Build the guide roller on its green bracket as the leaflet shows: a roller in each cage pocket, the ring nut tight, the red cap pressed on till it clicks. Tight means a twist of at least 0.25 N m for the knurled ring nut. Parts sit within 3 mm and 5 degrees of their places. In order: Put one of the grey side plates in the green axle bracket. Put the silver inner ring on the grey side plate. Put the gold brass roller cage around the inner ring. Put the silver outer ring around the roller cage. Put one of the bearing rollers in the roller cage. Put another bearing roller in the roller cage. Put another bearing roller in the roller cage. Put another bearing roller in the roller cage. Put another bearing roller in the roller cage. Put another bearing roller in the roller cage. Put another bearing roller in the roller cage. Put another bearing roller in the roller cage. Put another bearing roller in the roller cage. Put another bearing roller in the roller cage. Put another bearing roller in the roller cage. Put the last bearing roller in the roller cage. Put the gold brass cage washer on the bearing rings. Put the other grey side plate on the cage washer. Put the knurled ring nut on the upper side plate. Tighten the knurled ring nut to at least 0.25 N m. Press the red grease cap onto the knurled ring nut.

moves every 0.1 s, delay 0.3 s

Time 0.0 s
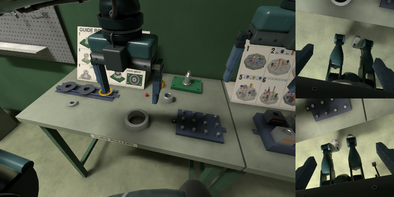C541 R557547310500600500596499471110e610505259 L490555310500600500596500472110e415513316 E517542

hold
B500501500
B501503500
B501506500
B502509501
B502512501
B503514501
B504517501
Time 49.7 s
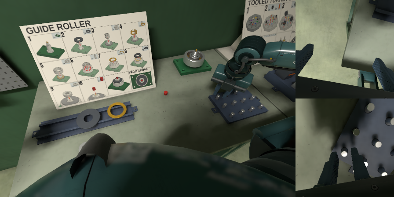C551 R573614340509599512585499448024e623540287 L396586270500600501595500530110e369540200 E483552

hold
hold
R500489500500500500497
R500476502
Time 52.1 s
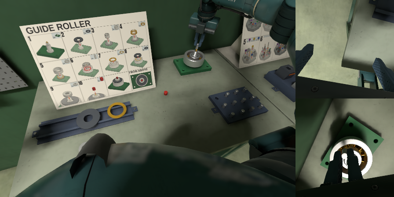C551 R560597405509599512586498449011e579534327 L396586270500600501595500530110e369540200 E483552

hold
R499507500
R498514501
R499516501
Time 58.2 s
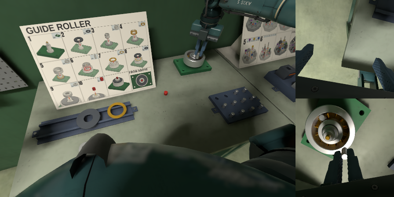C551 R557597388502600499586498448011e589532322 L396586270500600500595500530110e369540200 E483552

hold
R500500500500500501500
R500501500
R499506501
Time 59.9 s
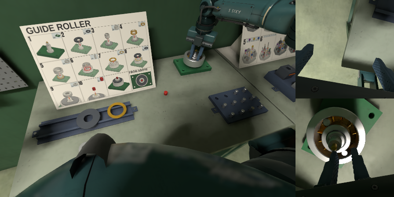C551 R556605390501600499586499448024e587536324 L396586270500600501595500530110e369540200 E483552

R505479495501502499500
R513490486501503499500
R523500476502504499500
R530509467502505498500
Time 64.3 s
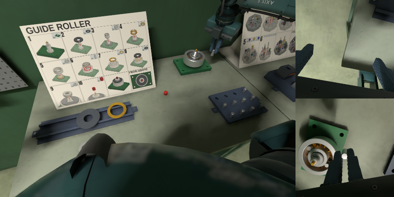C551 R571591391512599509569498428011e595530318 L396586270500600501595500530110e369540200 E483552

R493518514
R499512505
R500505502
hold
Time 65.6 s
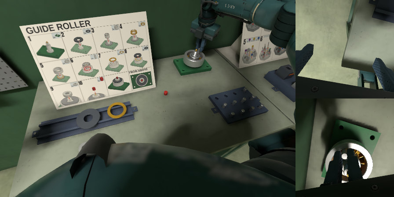C551 R564602403512599509569498428011e580536327 L396586270500600500595500530110e369540200 E483552

hold
hold
hold
hold
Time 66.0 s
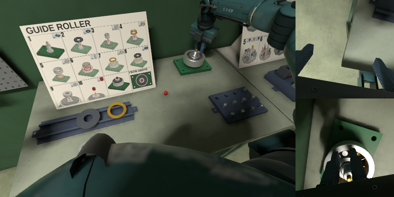C551 R564604403512599509570498428024e579537327 L396586270500600501595500530110e369540200 E483552

R500486500500501501500
R501473499500502501500
R506468492499503501500e511480493
R512475484498503501500e521483488
R522490473498504502500
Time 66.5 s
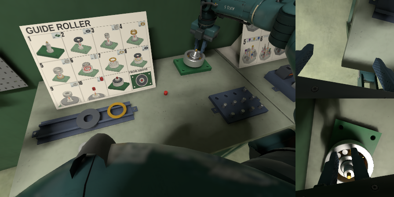C551 R564600403511599510569499427024e580537327 L396586270500600500595500530110e369540200 E483552

R529505463498505503500
R533516458498506503500
R533521458498506502500
R533522458498505502500
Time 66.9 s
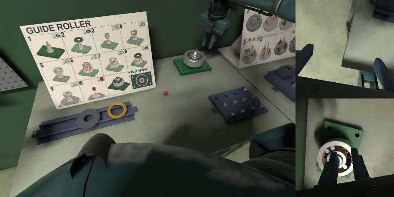C551 R570593394510599507565499424024e589531322 L396586270500600500595500530110e369540200 E483552

R533522458498505503500
R533520458498506503500
R533518458497506503500
R533515457497505503500
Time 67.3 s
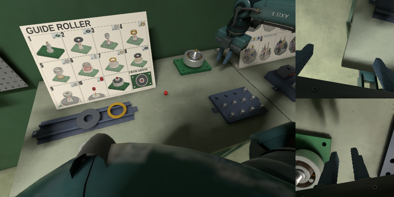C551 R586602374506600504558500418024e612535304 L396586270500600500595500530110e369540200 E483552

R533512459498505502500
R527508467498504502500
R518505477499503501500
R509503488
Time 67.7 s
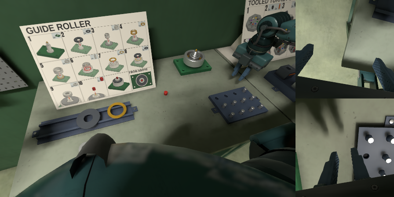C551 R600609356502600501551500414024e624540286 L396586270500600501595500530110e369540200 E483552

R503501496499501500500
hold
hold
R500508500
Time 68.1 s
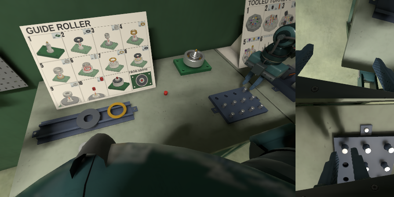C551 R605610350501600500549499413024e627542280 L396586270500600501595500530110e369540200 E483552

R500515499
R500514499
R500509500500500500485
hold
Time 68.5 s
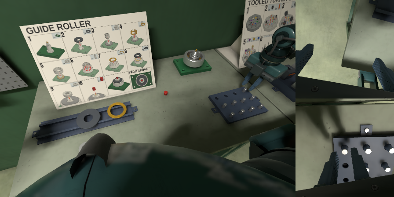C551 R605612350501600499548499412024e626542280 L396586270500600501595500530110e369540200 E483552

R500502500
R500501500
R500501500500500500497
R500501500500500500497
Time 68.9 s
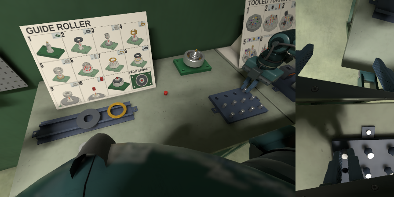C551 R605615350501600499548499412011e626542281 L396586270500600501595500530110e369540200 E483552

R500501500500500500497
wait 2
R499488501
R496476505
R487470517
R477471529
R469477538e480485540 Le500500501
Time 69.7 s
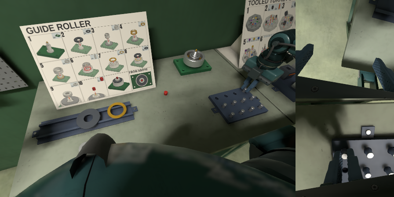C551 R605612350501600499548499412011e626542281 L396586270500600500595500530110e369540200 E483552

R466483542
R466485544
R465489543
R465491543
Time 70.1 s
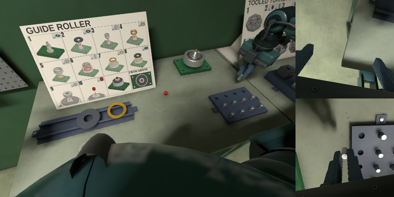C551 R595602363501600499548498412011e618536296 L396586270500600500595500530110e369540200 E483552

R464493544
R465497543
R467499542
R474501533
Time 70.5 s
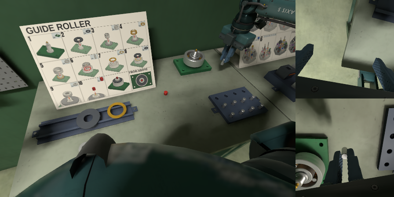C551 R580597381501600499548498412011e602533314 L396586270500600500595500530110e369540200 E483552

R482502523
R492502512
R498501504
hold
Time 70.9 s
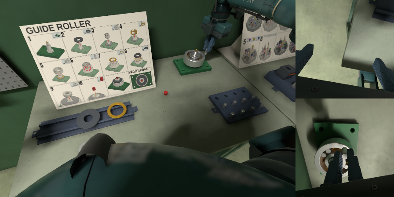C551 R567597397501600499548498412011e583535325 L396586270500600500595500530110e369540200 E483552

hold
R500505501
R499512501
R499516501
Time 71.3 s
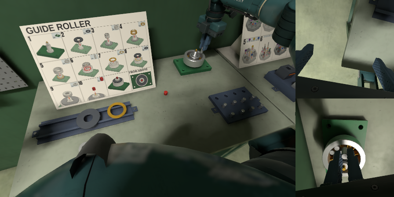C551 R566597399501600499548499412011e581535326 L396586270500600501595500530110e369540200 E483552

R500516500
R500511500
R500506500500500500513
hold
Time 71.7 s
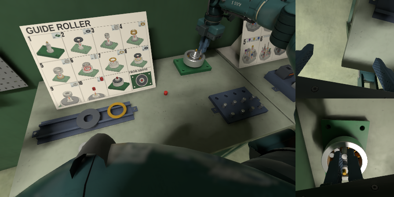C551 R566602399501600499548499412011e580538327 L396586270500600500595500530110e369540200 E483552

hold
hold
hold
hold
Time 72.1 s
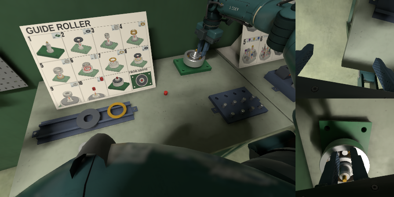C551 R566604399501600499548499413024e580539327 L396586270500600501595500530110e369540200 E483552

R500487500
R500474499
R501468496e507481495
R502471490
R504484477
R506498463
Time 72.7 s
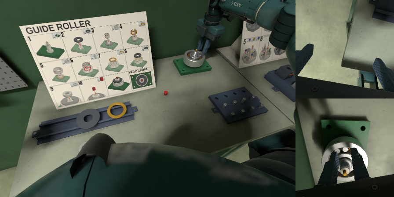C551 R566599399501600499548499412024e581536326 L396586270500600500595500530110e369540200 E483552

R508510453
R508516449
R507520449
R507521449
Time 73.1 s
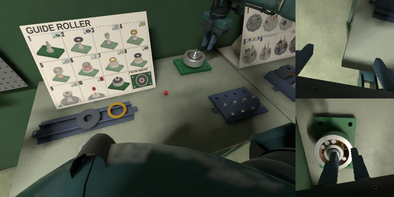C551 R567592390502600500548499412024e592530320 L396586270500600500595500530110e369540200 E483552

R508520449
R508519449
R508518448
R508516448
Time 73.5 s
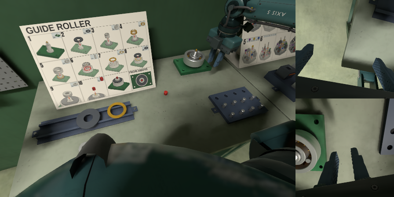C551 R571600366501600500548499413024e613535303 L396586270500600500595500530110e369540200 E483552

R508513449
R508511450
R506508460
R504505473
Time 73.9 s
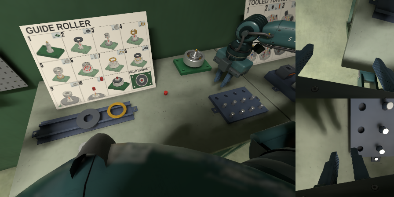C551 R574606347501600500548500413024e621539291 L396586270500600500595500530110e369540200 E483552

R502502487
hold
R500500499
hold
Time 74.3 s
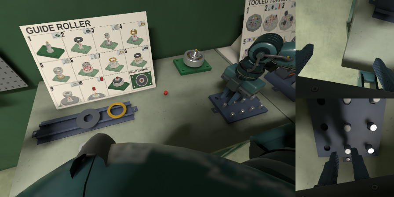C551 R576610329501600500548499413024e628543276 L396586270500600501595500530110e369540200 E483552

R500501500
R500508501
R499515501
R499514501
R500508501500500500485
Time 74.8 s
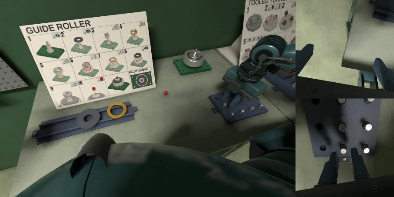C551 R576610329501600499548499412024e628543276 L396586270500600501595500530110e369540200 E483552

R501504500
R500502500
hold
R500501500500500500497
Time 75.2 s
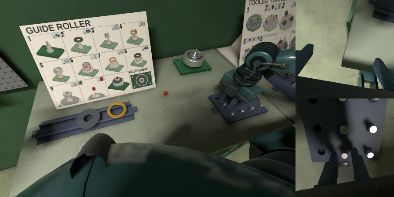C551 R576615329501600499548499412021e627542278 L396586270500600500595500530110e369540200 E483552

R500501500500500500497
R500501500500500500497
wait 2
R499489501
R498477505
R493471518
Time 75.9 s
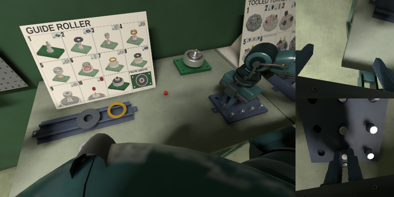C551 R576615329501600499548499412011e627542278 L396586270500600501595500530110e369540200 E483552

R488473532
R483479543500499500500e482485540 Le500500499
R481485548e477481544
R481487550
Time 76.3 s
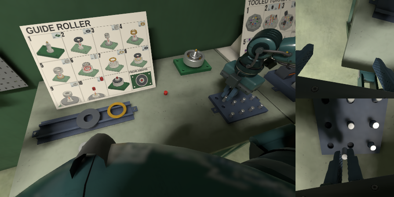C551 R574606335501600499548499412011e626542280 L396586270500600501595500530110e369540200 E483552

R481490549
R481490549
R481491549
R480491550
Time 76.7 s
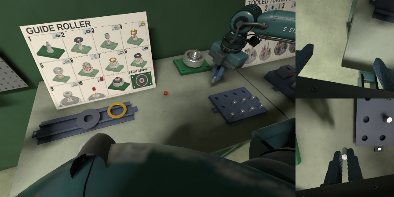C551 R566600355501600499549499413011e617535298 L396586270500600501595500530110e369540200 E483552

R481493549e459492532
R481496549
R482500547
R486505537
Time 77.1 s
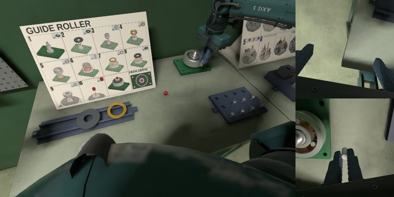C551 R558596376501600499549498413011e602532313 L396586270500600501595500530110e369540200 E483552

R491507525
R497505513
hold
hold
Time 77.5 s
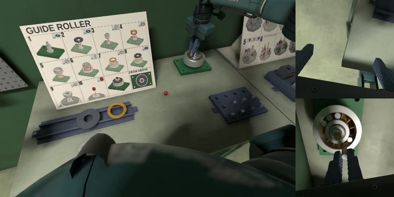C551 R551597393501600499549498413011e583532325 L396586270500600500595500530110e369540200 E483552

hold
R500500500
hold
R500504501
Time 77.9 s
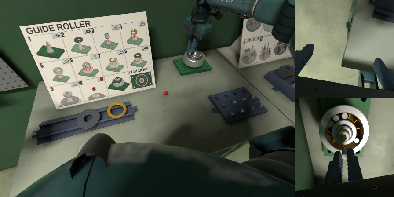C551 R551597395501600499549499413011e579533327 L396586270500600501595500530110e369540200 E483552

R500509502
R500515502
R499517501
R499513500
R500507500500500500513
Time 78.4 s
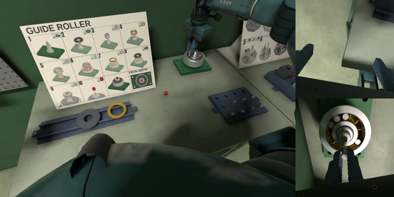C551 R551600395501600499549499413011e579534327 L396586270500600501595500530110e369540200 E483552

hold
hold
hold
hold
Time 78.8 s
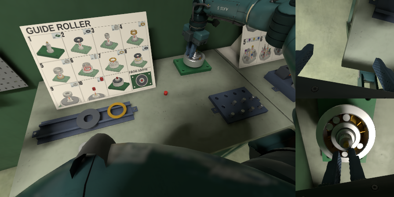C551 R551605395501600499549499413020e578537327 L396586270500600501595500530110e369540200 E483552

hold
R500488499
R502476497
R506470490
R511473481
R518485470
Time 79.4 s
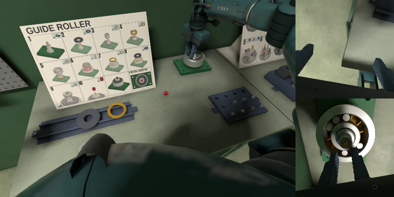C551 R551601395501600499549499413024e579534327 L396586270500600500595500530110e369540200 E483552

R522500461
R525511458
R525516458e540504470
R524519458e537505468
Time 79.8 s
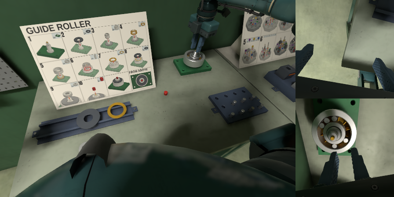C551 R556593386501600500549499413024e594530319 L396586270500600500595500530110e369540200 E483552

R524519457
R525518457
R525517457
R525516457
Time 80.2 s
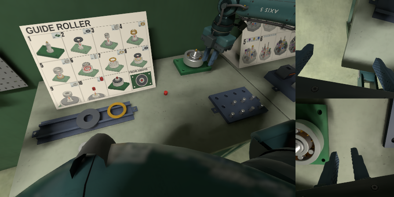C551 R567599368501600500549500413024e611533306 L396586270500600501595500530110e369540200 E483552

R525514457
R525512457
R523509460
R518506469
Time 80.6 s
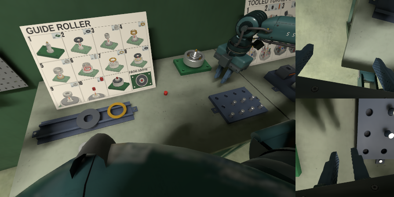C551 R576605352501600500549499413024e620538293 L396586270500600500595500530110e369540200 E483552

R513504478
R507503488
R502501496
hold
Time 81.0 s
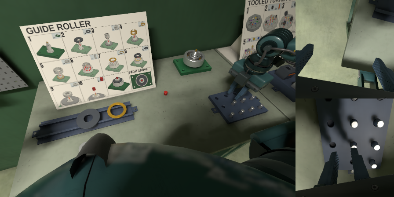C551 R585609336501600500549500413024e628543276 L396586270500600501595500530110e369540200 E483552

hold
R500508500
R500515500
R500514500
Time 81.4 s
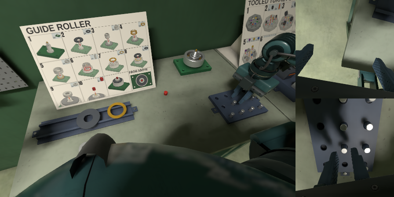C551 R587610333501600499549499413024e629544272 L396586270500600500595500530110e369540200 E483552

R500509500500501500485
hold
R500502500
hold
